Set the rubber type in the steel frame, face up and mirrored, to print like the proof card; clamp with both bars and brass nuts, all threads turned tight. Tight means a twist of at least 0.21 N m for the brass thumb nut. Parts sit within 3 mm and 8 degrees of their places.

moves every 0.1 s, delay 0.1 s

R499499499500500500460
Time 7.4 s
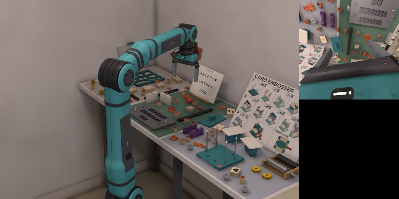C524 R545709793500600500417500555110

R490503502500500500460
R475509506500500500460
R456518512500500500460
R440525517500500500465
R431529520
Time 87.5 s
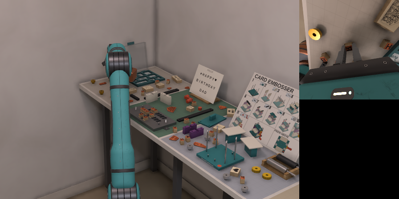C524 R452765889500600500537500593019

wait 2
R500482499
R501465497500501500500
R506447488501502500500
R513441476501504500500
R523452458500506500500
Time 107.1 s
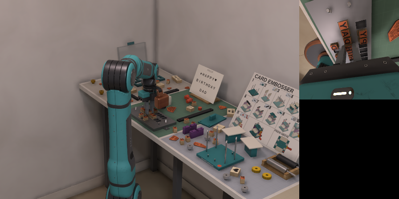C524 R501761803500600499582500557019

hold
hold
hold
R500499499501500500510
R500499499501500500508
hold
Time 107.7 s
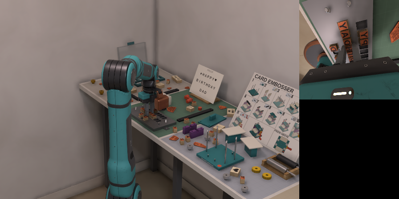C524 R501763803500600500582500557020

hold
hold
hold
hold
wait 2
R500483500
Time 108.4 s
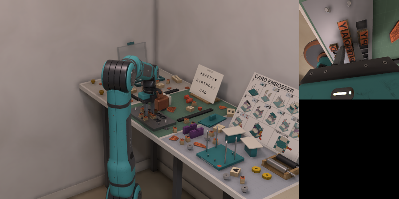C524 R501763803500600500582500557027

R501467505
R503455520
R507455539
R510467558
R512481570
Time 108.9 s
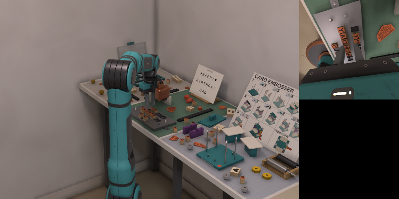C524 R503750810501600500582499557027

R513491577
R513496580
R513497580
R513498580
R514497580
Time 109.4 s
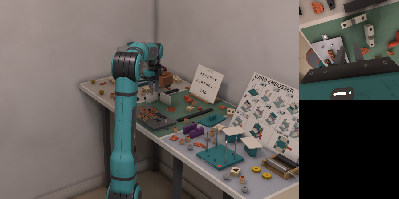C524 R508747841500600500582500557027

R514497580
R514497579
R514498579
R514498579
R514498579
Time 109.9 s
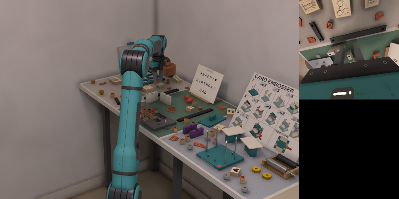C524 R513746874500600499582500557027

R514497577
R513497573
R511497561
R509498545
R505498526
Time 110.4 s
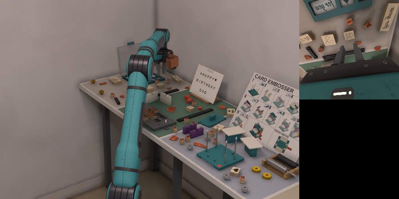C524 R518745904500600499582500557027

hold
R501498503
hold
hold
hold
hold
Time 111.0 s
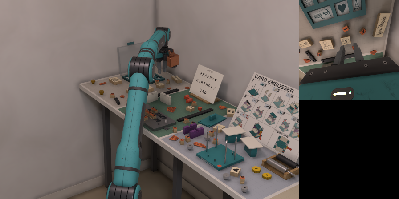C524 R519745909501600500582500557027

hold
hold
R501497499
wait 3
R493506507500495501500
R486515515500489501500
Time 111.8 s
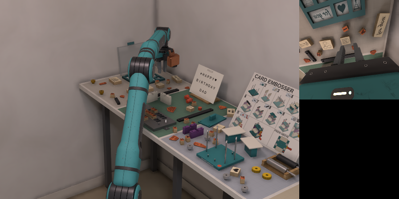C524 R519745909500600500582500557027

R481529521500484500500
R482538521500482500500
R487538514500486500500
R493534507
R498527501
